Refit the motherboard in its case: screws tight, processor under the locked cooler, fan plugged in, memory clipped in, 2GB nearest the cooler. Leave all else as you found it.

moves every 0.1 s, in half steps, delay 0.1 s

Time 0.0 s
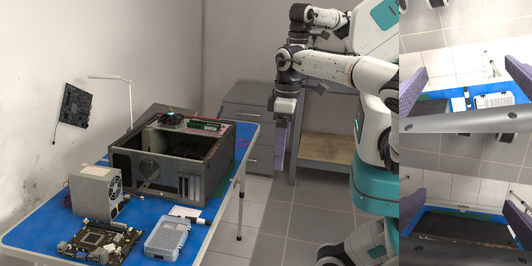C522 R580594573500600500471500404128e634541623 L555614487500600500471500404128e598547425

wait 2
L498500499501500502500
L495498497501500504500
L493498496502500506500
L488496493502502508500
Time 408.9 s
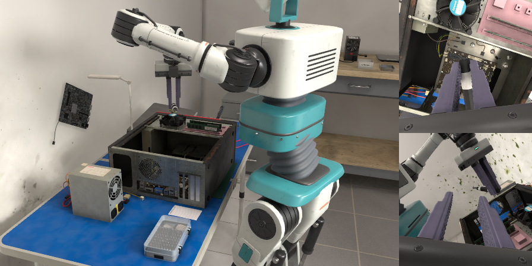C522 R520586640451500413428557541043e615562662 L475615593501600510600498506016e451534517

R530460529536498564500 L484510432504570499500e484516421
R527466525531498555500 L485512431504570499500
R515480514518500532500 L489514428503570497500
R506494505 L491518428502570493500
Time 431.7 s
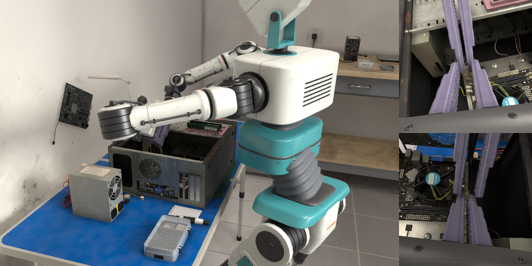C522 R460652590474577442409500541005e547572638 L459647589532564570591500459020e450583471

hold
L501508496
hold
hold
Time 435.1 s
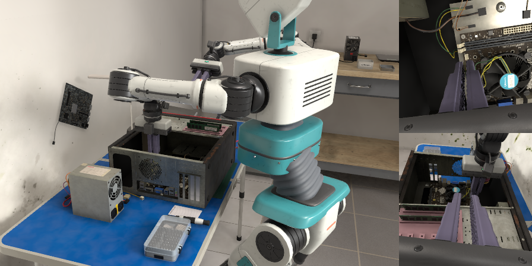C522 R494608625459548422411498545016e591563661 L457667583500600500594500467005e447572513

R590470556463502515500e575534506 L502516499
R590470556463502517500 Le501496502
R588468557465502517500 L501500502
R581468555469502516500
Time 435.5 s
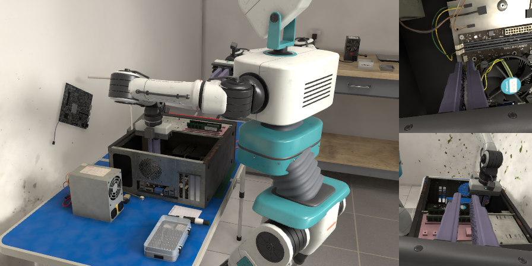C522 R514601638453520414412499548016e610571663 L458670583500600500594500467005e447573515

R566478545474502512500
R549484531480500510500
R526490515489500505500
R507498504
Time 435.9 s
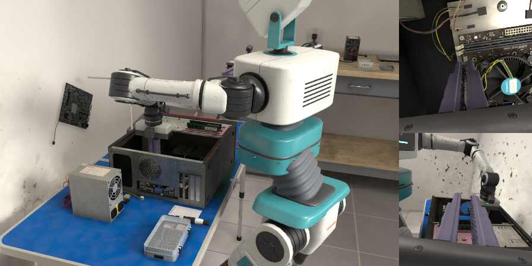C522 R527596647450500413413500550016e619576662 L458670583500600500594500467005e447573515

R500500500
hold
hold
L501504502
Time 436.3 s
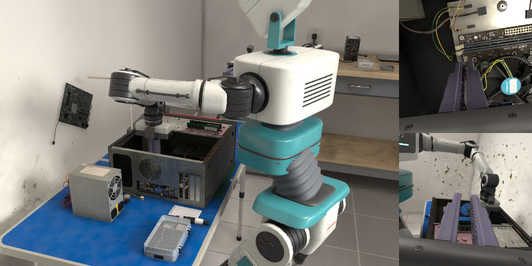C522 R527596647450500413413500550016e619577662 L458670583500600500594500467005e447573515

L502510506
L502512506
L501512502
L499510498
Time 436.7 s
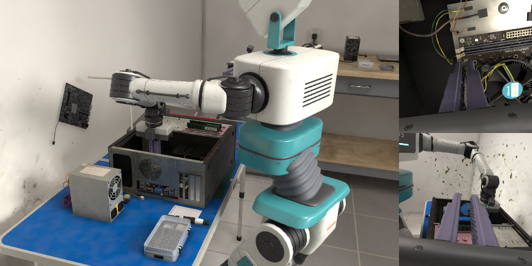C522 R527596647451500413413500549016e619577662 L458672584500600500594500467005e448574516

L500510500
L500508500
L500508500
L500508500
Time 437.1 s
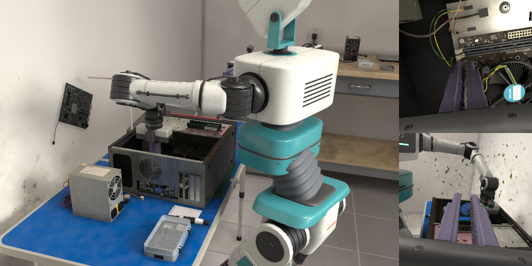C522 R527596647451500413413500549016e619577662 L458674584500600500594500467005e448575516

L500506500
L500504500
hold
L500500500
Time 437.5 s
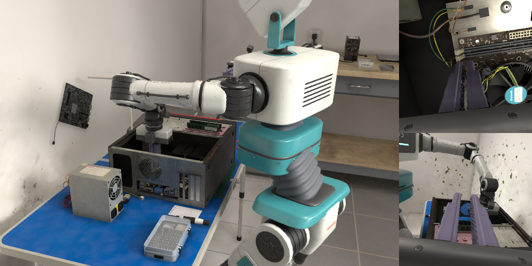C522 R527596647451500413413500549016e619577662 L458675584500600500594500467005e448576517

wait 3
L500504500
L500508500
L500512500
L500514500
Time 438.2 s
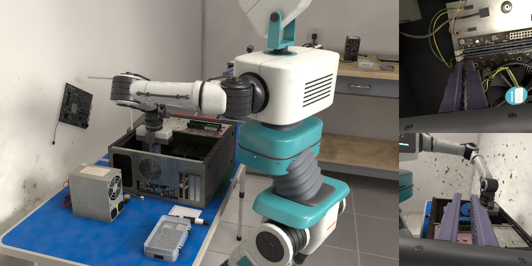C522 R528596647451500413413500549016e619577662 L458676584500600500594500467005e448576517

L500516500
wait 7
L499512498
L499508498
R498500501 L499512498498500501500
